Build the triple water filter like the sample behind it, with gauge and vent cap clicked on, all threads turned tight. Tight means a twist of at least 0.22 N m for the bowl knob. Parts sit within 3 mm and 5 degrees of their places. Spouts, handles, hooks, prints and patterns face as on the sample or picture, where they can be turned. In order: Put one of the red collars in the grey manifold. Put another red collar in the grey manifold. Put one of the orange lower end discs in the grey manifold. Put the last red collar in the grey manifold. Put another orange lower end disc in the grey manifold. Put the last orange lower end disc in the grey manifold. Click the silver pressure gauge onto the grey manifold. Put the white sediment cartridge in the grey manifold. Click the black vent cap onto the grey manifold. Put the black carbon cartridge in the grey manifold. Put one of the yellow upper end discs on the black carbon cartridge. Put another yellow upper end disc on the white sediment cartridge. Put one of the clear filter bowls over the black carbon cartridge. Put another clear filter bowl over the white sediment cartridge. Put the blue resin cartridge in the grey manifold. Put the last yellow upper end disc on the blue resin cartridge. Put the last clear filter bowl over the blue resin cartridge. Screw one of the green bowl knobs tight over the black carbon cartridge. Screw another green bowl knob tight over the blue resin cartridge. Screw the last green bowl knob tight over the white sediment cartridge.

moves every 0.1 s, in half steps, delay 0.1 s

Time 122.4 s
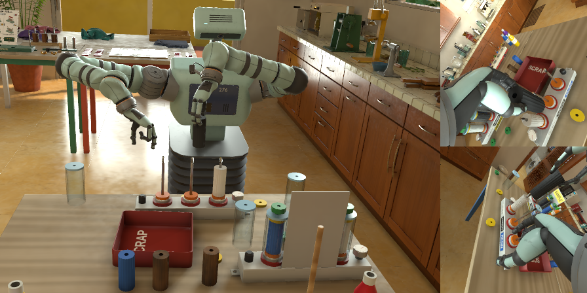C522 R448635587500600500591500459037t512505605i513574605m505536562e375589647 L488607565501600501529499596029t513483604i520441605m505441605e560584618

L498520471
L507514488
hold
hold
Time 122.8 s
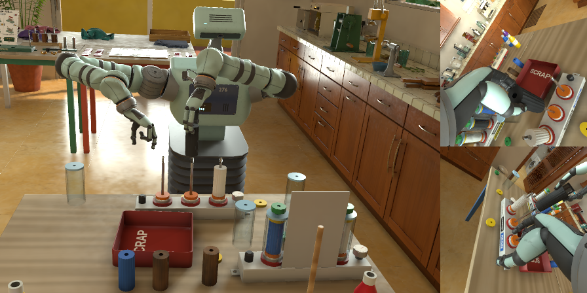C522 R449635587500600500591500459037t512505605i513574605m505536562e375589647 L488610561500600500529499596029t513483604i520441605m505441605e558587618

hold
hold
hold
L505498504
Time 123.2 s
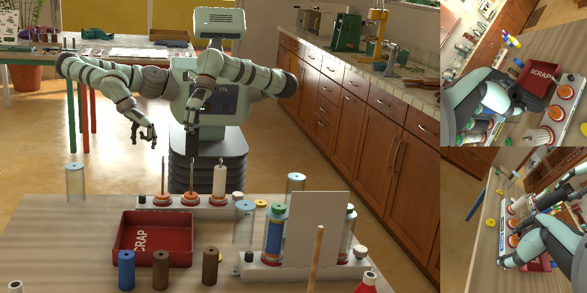C522 R449635587500600500591500459037t512505605i513574605m505536562e375589647 L488610561500600500529500596029t513483604i520441605m505441605e558587618

R506496502 L507498505
hold
hold
hold
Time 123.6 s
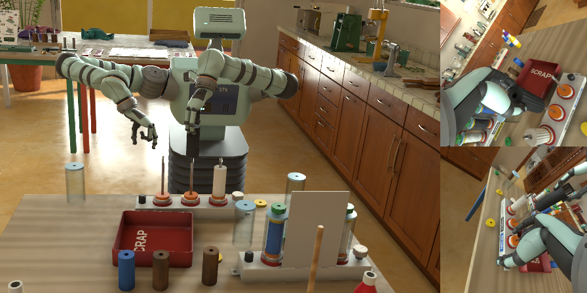C522 R449635587500600500591500459037t512505605i513574605m505536562e375589646 L488610561500600500529500596029t513483604i520441605m505441605e559587618

hold
L504498501
R501496503 L504502501
L503504503
L503504503
L503504503
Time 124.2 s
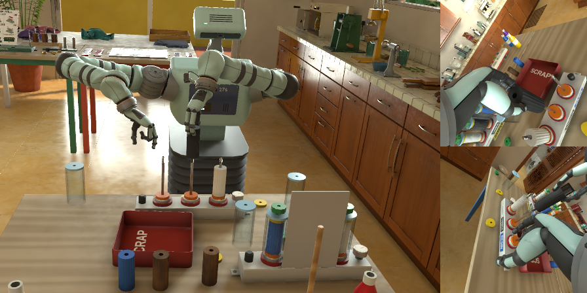C522 R449634587500600500591500459037t512505605i513574605m505536562e375589646 L489611561500600500529500596029t513483604i520441605m505441605e559588617

L501504503
L501504503
L503504503
hold
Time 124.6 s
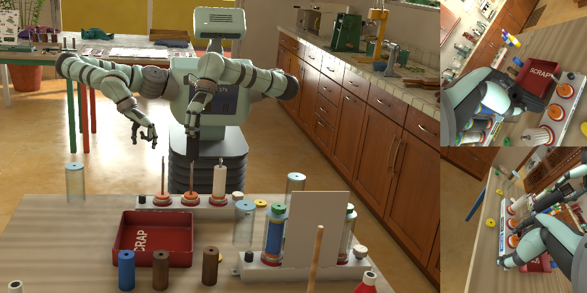C522 R449634587500600500591500459037t512505605i513574605m505536562e375589646 L489613561500600500529500596029t513483604i520441605m505441605e559589617

hold
hold
hold
L501516503
L501538503
